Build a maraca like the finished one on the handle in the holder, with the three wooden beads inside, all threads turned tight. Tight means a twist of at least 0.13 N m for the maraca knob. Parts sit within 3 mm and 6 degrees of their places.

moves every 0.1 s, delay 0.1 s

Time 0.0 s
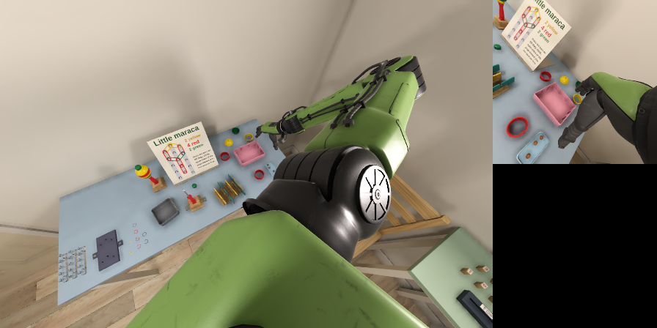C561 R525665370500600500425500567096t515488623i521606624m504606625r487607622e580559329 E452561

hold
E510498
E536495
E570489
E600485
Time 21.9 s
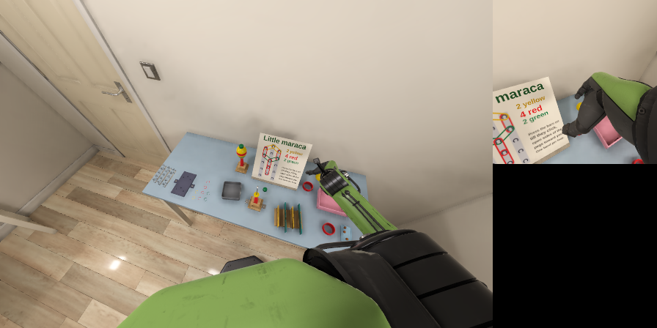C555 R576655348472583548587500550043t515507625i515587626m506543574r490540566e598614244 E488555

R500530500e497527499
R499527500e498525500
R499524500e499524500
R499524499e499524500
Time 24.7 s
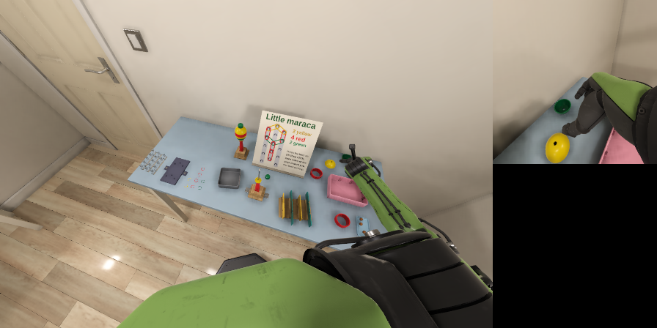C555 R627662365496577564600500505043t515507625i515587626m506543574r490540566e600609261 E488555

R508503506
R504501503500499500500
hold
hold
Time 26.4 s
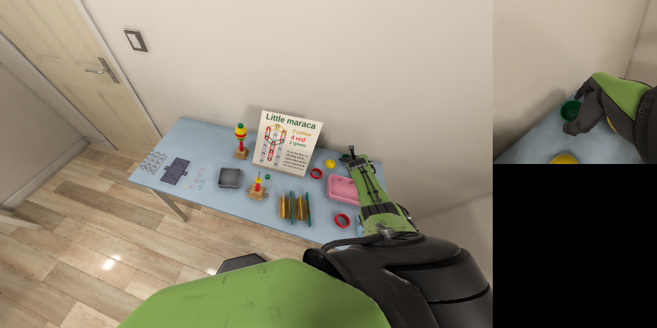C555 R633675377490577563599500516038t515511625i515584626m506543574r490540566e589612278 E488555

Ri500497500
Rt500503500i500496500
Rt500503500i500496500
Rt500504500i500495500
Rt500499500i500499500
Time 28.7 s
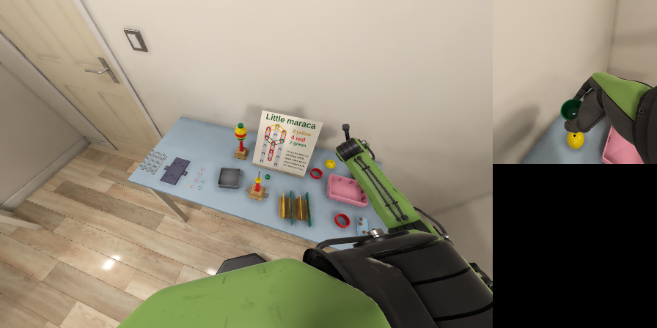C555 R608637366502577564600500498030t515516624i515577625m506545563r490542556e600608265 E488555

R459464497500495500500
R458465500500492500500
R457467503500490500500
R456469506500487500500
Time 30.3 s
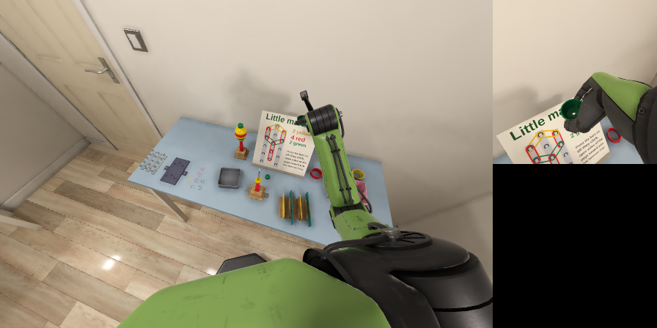C555 R556609374470577557589500546030t515516624i515577625m506545563r490543556e573619283 E488555

B474500500
R501498496501500500500 B460500499
R501497495 B449500499
B442500499
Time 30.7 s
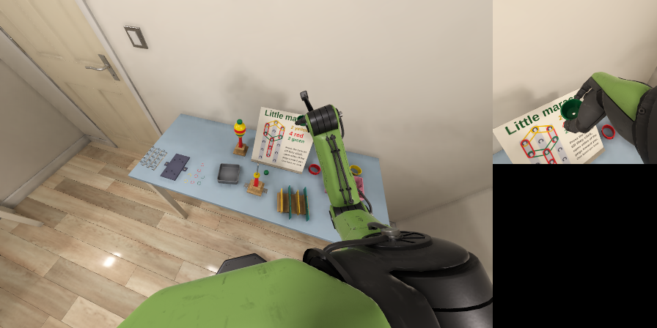C555 R556609374470577557589500546030t515516624i515577625m506545563r490543556e574619279 E488555

B437500500
B435500500
B436500499
R500499499 B441500499
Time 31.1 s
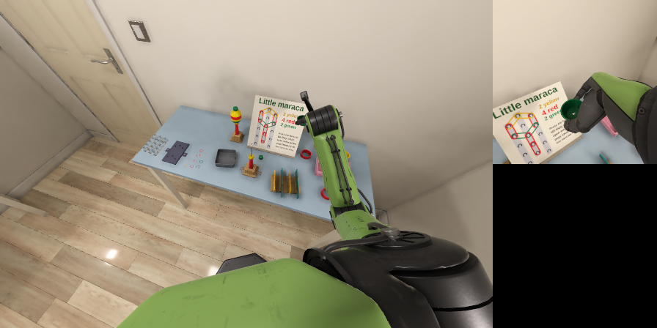C555 R556609374470577557589500546030t515516624i515577625m506545563r490543556e574620279 E488555

B449500499
B459500500
B472500500
B486500500
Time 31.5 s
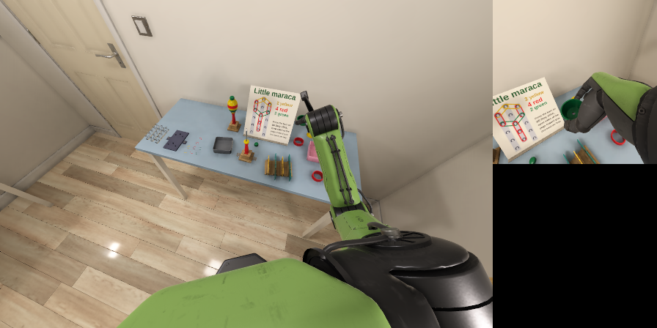C555 R556608374470576557589500546030t515516624i515577625m506545563r490543556e573620284 E488555

hold
hold
hold
hold
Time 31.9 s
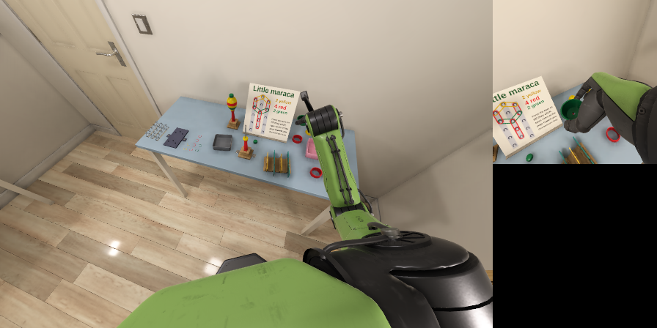C555 R556609374470577557589500546030t515516624i515577625m506545563r490543556e573619282 E488555

hold
hold
hold
R487502501500495500500
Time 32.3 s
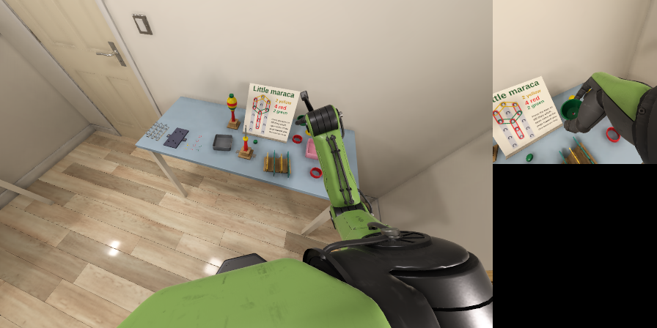C555 R556609374470576557589500546030t515516624i515577625m506545563r490543556e573620283 E488555

R474504501500491500500
R462507503500487500500
R455510506500484500500
R451512508500483500500
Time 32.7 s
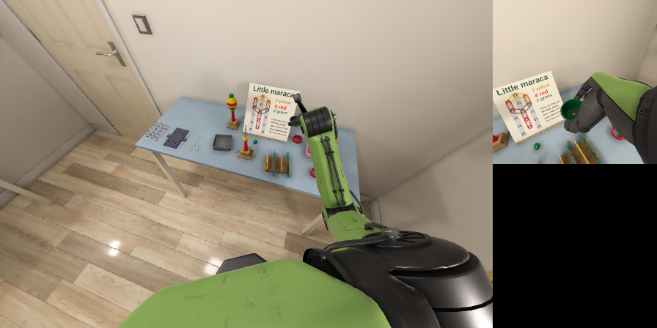C555 R545611375463577552582500558030t515516624i515577625m506545563r490543556e563624283 E488555

R452512508500484500500
R455511507500486500500
R458509507500487500500
R463508506500489500500
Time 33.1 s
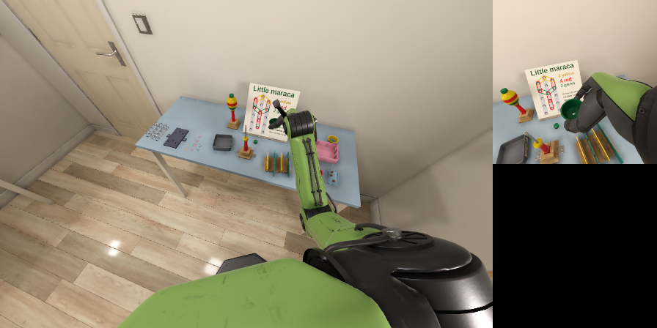C555 R526616378452577543567500574030t515516624i515577625m506545563r490543556e547627283 E488555

R469508506500491500500
R477507505500493500500
R483505504501495500500t500512499
R489503502
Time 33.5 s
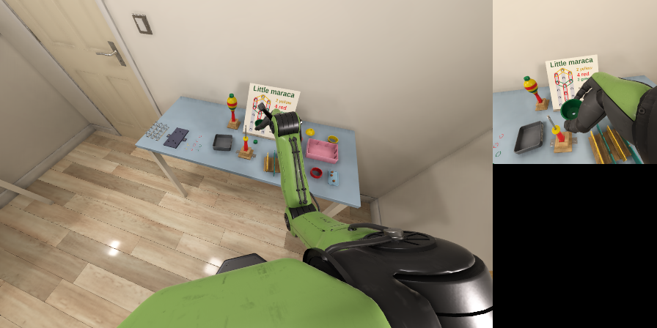C555 R514619380448577537557500582030t515516624i515577625m506545563r490543556e539627284 E488555

R495501501500499501500
R498500500
hold
hold
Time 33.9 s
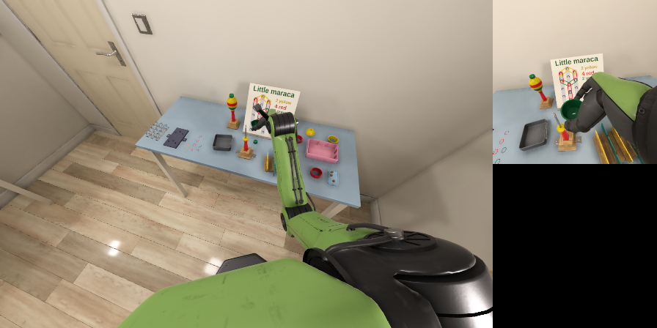C555 R511619380447577536556500583030t515516624i515577625m506545563r490543556e538627284 E488555

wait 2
R496501503500499500500
R490501507500497500500
R483500512500496500500
R479500515500495500500
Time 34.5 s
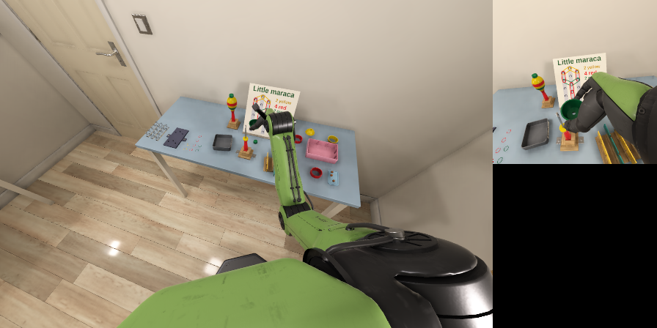C555 R507619384445577534553500585030t515516624i515577625m506545563r490543556e535626286 E488555

R479502515500495500500
R482504513500496500500
R488505508500497500500
R494504504
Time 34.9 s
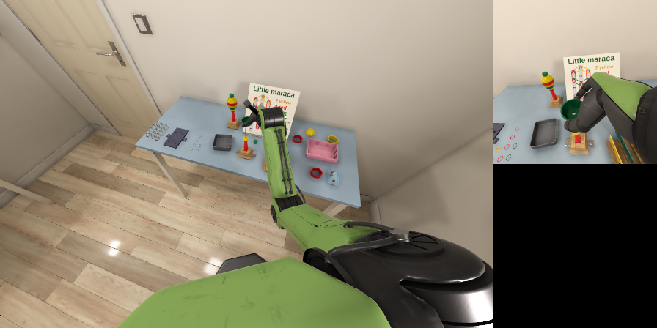C555 R500621388444577531548500588030t515516624i515577625m506545563r490543556e530623289 E488555

R497504501
R499504501
R500505500
R500504500
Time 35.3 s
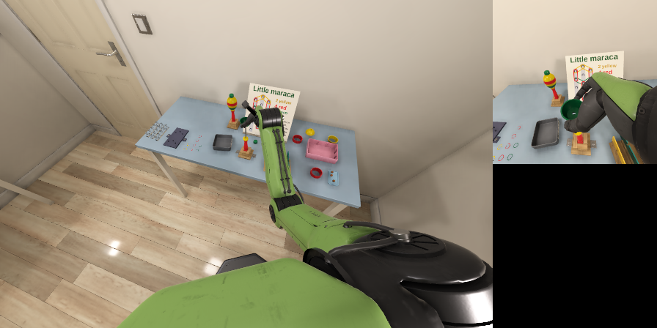C555 R500623389444577531548500588030t515516624i515577625m506545563r490543556e530623289 E488555

R500503500
R500503500
hold
R500502500
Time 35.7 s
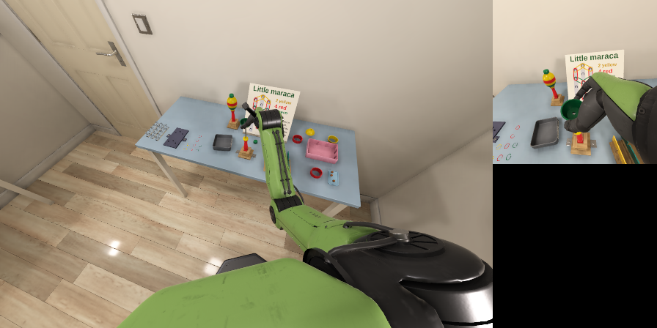C555 R500624388444577531548500588030t515516624i515577625m506545563r490543556e530623288 E488555

hold
hold
hold
R500509499
R500520499
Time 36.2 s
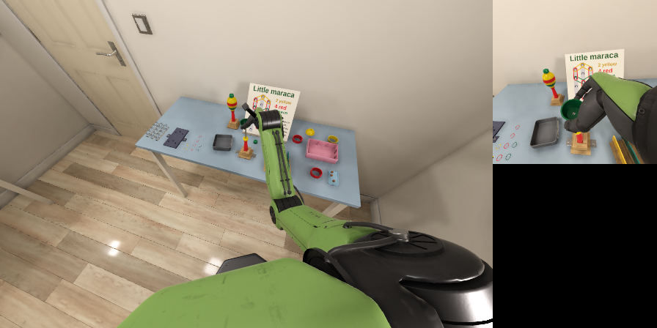C555 R500625389444577531548500588030t515516624i515577625m506545563r490543556e530624288 E488555

R500529500
R500530500
R500528500
R500525500
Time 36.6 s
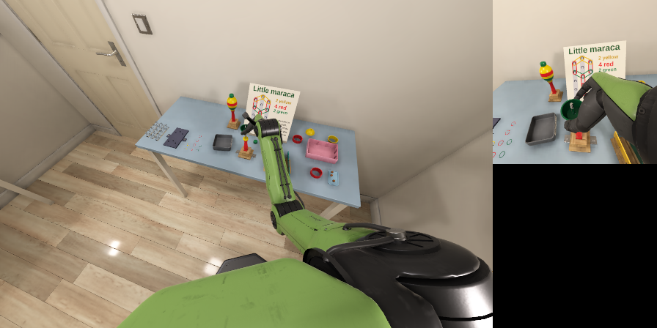C555 R500636388444577530548500588030t515516624i515577625m506545563r490543556e531626284 E488555

R500519500
R500513500
R500508500
Rt502512498
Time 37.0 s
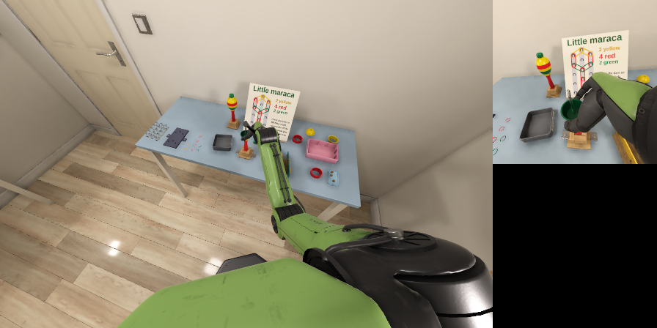C555 R500643389444577531548500588030t515516624i515577625m506545563r490543556e531627282 E488555

hold
hold
Rt501511499i500490499
Rt501503501i500500502m500500501
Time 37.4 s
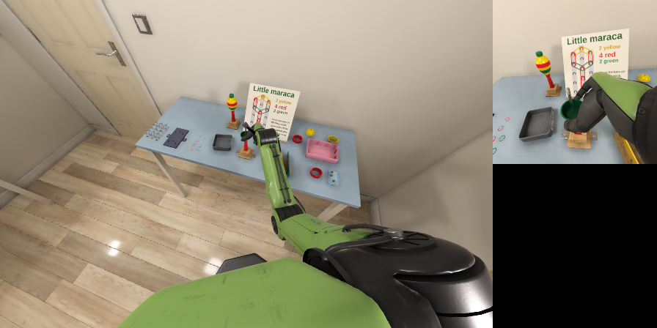C555 R500644389444577531548500588030t516516624i515577625m506545563r490543556e531627282 E488555

Rt500489502i500510502m500499505r500499503
Rt499479500i500523499m500500506r500497506
Rt499477499i500525497m500500506r500499507
Rt500483498m500500506r500499506
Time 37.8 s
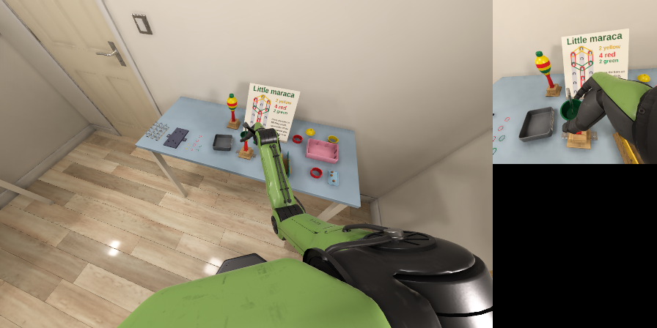C555 R500644389444577531548500588053t515502626i515595626m506544568r490541560e531627282 E488555

Rt500490498m500500505r500499505
Rm500500504r500499503
hold
hold
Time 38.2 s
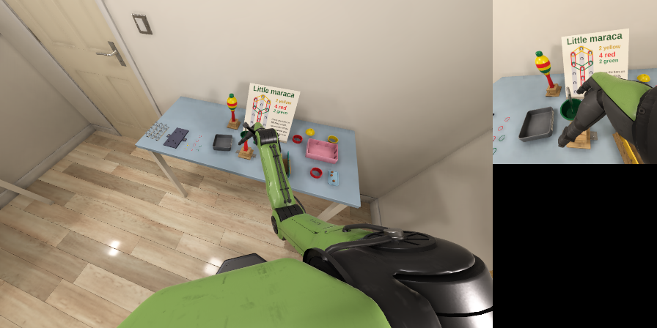C555 R500644389444577531548500588071t515489623i515604624m506544574r490540566e531627282 E488555

Rt500499500
hold
hold
hold
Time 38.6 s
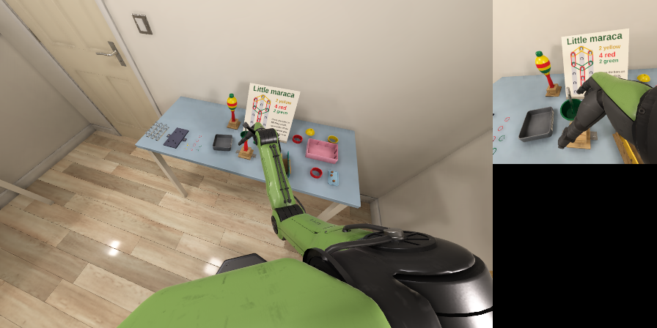C555 R500644389444577531548500588071t515488623i515604624m506544575r490540566e531627282 E488555

R508489495500501500500t500507501i500495501
R518479490500503500500t500514501i500488501
R530476485500506499500t500515501i500489500
R539481482498507497500t500510501i500493499
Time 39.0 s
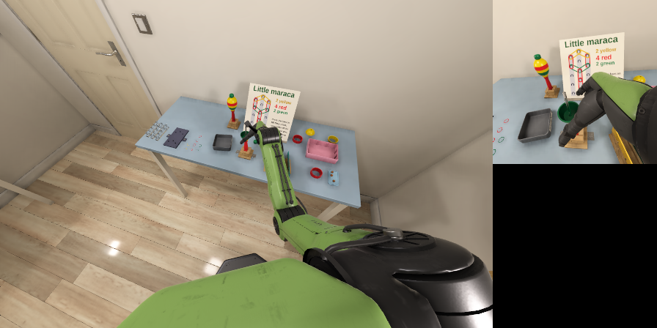C555 R507637385446577533552500585053t515500626i515592626m506544575r490540566e536628280 E488555

R547490481497508496500i500491488
R551498481496510495500t500500497i501488482
R552504481495510495500t500505492i501490484
R552506481495511494500t500510485i501491493
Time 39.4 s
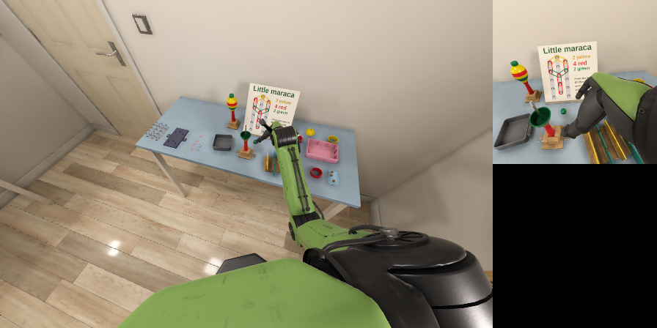C555 R527635377455582536563500578040t516506623i516578609m506544575r490540566e550630276 E488555

R552508482495511494500t500510484i501490499
R552510483495512495500t501511489i502488500
R552512483495513495500t501510495i501495499
R552513483494514495500t501510499i500495500
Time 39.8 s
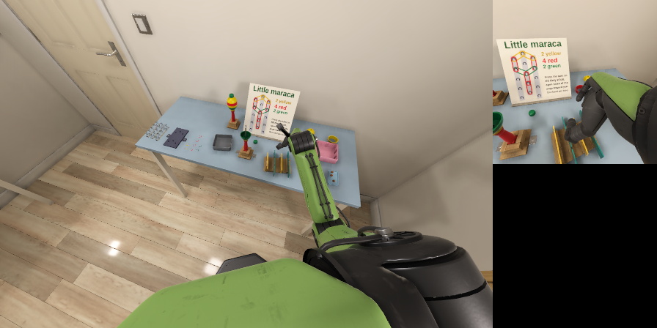C555 R549640370468587536575500566020t516520607i518566608m506544575r490540566e567628271 E488555

R552514483494515495500t501510500i500497500
R552516484494515496500t501507500i500497500
R551517485494516496500t500499499
R550518485493517496500t500498498i501495498m500500498r500500498
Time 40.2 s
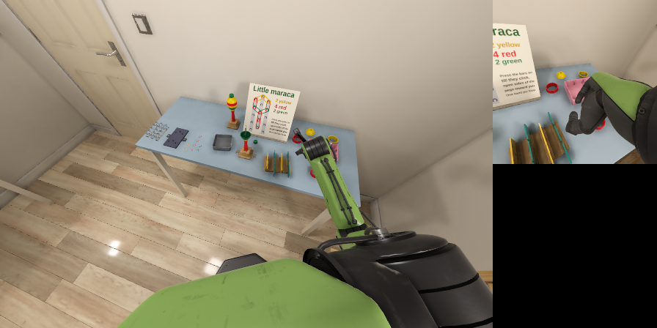C555 R570646363481592534588500548010t517529607i518564608m506544575r490540566e580623266 E488555

R549519486493518497500t500501500i500499500m500499500r500500499
R546520487493518497500r500500501
R543520488494517498500t500504501m500500501r500500501
R540520489494516498500t500501499i500499499
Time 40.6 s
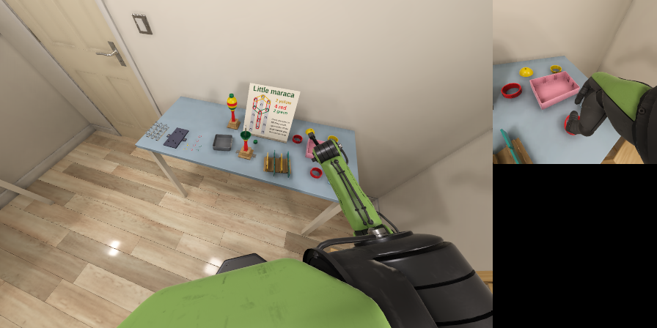C555 R590655357492595529597501524008t517530607i518562608m506543574r490540566e587619265 E488555

R535519491495514498500t500501500i500501500
R529518494496511499500t500501500
R521516496497507499500i500501500
R515513497497503499500
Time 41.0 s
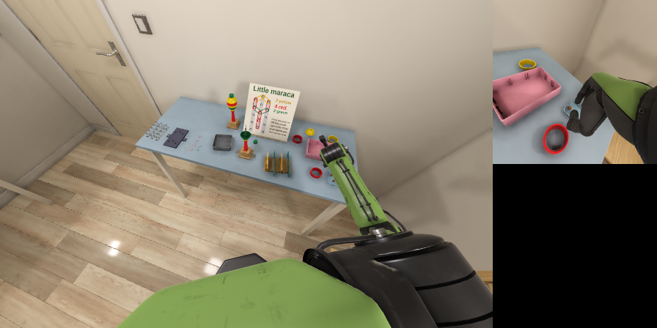C555 R601662355497597524600500509007t517531606i518563608m506543574r490540566e588618267 E488555

R508508499
R503504500
R500501500
hold
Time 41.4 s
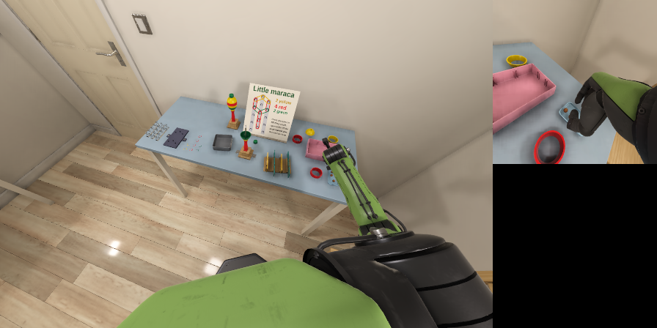C555 R604665354498598522600500508007t517532606i518563607m506543574r490540566e588618267 E488555

hold
hold
R500500500
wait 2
R504507504500498500500
R508515508500495500500
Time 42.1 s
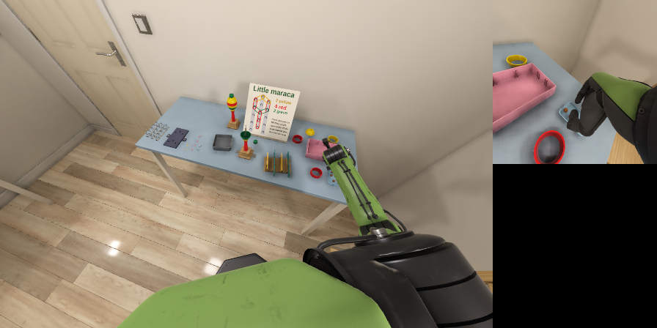C555 R606667355498598522599500510007t517532606i518563607m506543574r490540566e588618267 E488555

R509521509499492500500
R507522508499491500500
R504520505499492500500
R502517501500493500500
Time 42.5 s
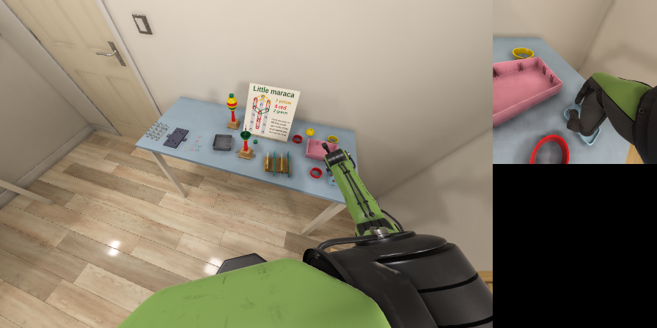C555 R608675358495598520598500520007t517532606i518563607m506543574r490540566e586619268 E488555

R501513500500494500500
R500509499500496500500
R500504500501498500500
R500502500
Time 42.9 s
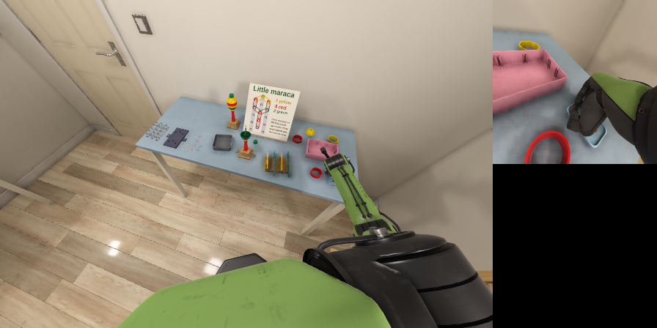C555 R608679358494598520596500526007t517532606i518563607m506543574r490540566e586619267 E488555

R500501500i500500501
hold
Rt500504500i500497501
Ri500496500
Rt500504500i500495500
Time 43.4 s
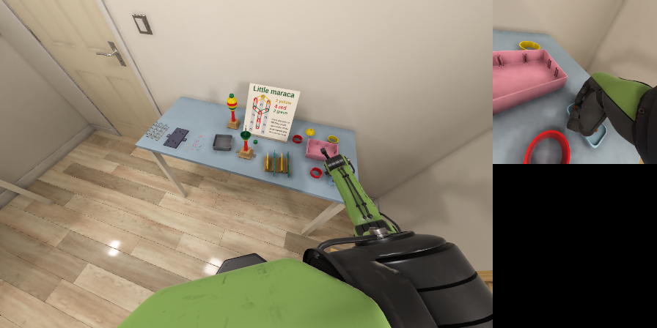C555 R608679358494598521596500527003t517534606i518560608m506543574r490540566e586619267 E488555

Ri500495500
Ri500496501
Rt500499499i500499500
Rt501502497i501498498m500500497r500500497
